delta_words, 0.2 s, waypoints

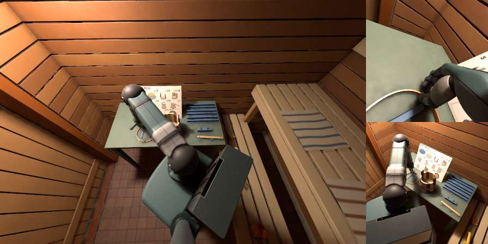R -384 922 572, 5 100 -6, -64 7 77, 16, tips 16 34 122, 23 65 125, 6 65 124. Base. Head -55 56. Camera 1746, 0 83 56, 100 0 0

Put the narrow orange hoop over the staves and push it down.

R down 8 tipaway 0 open 3t499493502i501503501m500502501 B500500500 E502500
